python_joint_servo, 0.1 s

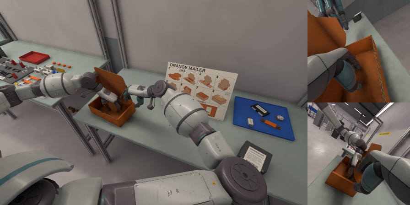R joints 98 60 -75 111 123 -42 -53, 653 -95 161, 6 42 -91, 14 90 42, 42, tips 21 26 153, 30 90 155, 5 87 154. L joints 88 47 -69 108 83 -59 -24, 660 74 23, 0 0 -100, -23 97 0, 42, tips 21 -26 153, 30 -88 154, 6 -89 154. Torso joints 409. Base. Camera 133 -469 772, 65 29 -71, 38 -92 -3
right.servo_j([1.703, 1.042, -1.307, 1.932, 2.147, -0.726, -0.917])
right.gripper.move(0.042)
right.move_thumb(0.021, 0.026, 0.153)
right.move_index(0.030, 0.090, 0.155)
right.move_middle(0.005, 0.087, 0.154)
left.servo_j([1.528, 0.821, -1.213, 1.877, 1.449, -1.021, -0.423])
left.gripper.move(0.042)
left.move_thumb(0.021, -0.026, 0.153)
left.move_index(0.030, -0.088, 0.154)
left.move_middle(0.006, -0.089, 0.154)
torso.move(0.409)
base.move(0.000, 0.000, 0.000)

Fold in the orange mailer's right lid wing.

right.servo_j([1.708, 1.025, -1.303, 1.923, 2.141, -0.731, -0.906])
right.gripper.move(0.044)
right.move_thumb(0.022, 0.026, 0.153)
right.move_index(0.031, 0.091, 0.154)
right.move_middle(0.005, 0.091, 0.155)
left.servo_j([1.516, 0.819, -1.223, 1.867, 1.436, -1.012, -0.432])
left.gripper.move(0.040)
left.move_thumb(0.022, -0.028, 0.153)
left.move_index(0.030, -0.089, 0.155)
